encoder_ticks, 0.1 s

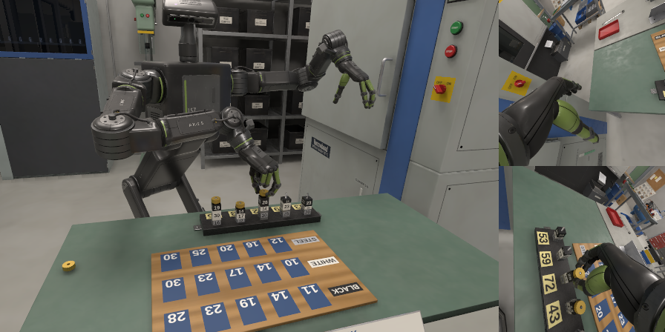R joints 72 38 -82 117 44 -74 62, 466 -63 111, 0 1 -100, 94 35 0, 18, tips 16 31 124, 24 64 125, 6 64 124, -10 43 56, -22 42 51. L joints 93 65 -62 103 76 -90 35, 501 329 336, 0 0 -100, -100 0 0, 96, tips 15 12 123, 21 -106 124, 4 -106 125, -13 -107 122, -28 -104 102. Torso joints 351. Base. Camera 994 -674 480, -65 68 -34, 71 70 3
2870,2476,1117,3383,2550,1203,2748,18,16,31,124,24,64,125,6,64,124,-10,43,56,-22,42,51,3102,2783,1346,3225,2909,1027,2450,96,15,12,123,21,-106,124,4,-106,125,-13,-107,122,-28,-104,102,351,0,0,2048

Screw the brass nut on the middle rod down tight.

2853,2384,1131,3371,2472,973,3012,4,17,36,123,23,60,125,6,61,124,-10,43,56,-21,42,51,3102,2783,1346,3225,2909,1027,2449,96,15,12,123,21,-106,124,4,-106,125,-13,-107,122,-28,-104,102,351,0,0,2048
